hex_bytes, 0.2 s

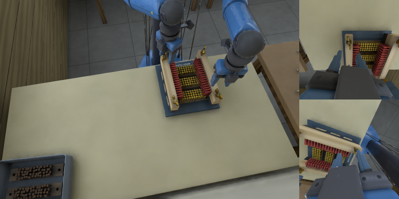R 65 621 461, 0 100 0, -64 0 77, 46. L 272 621 333, 0 100 0, -100 0 2, 46. Base. Camera 789, -1 92 39, 100 1 0

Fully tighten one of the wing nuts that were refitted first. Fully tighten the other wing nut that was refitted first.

94D5EA8038067F950981E59886F80680781484C829800800800
